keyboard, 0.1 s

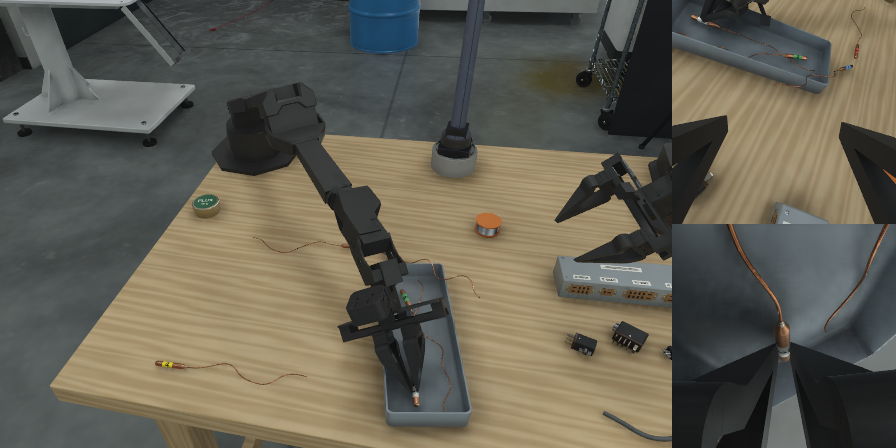R 80 604 400, 24 66 -71, 91 -40 -6, 7. L 312 462 532, -72 68 9, -11 -24 96, 66. Camera 629, -2 62 78, 100 4 0

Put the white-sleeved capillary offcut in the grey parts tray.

R> f1 x3
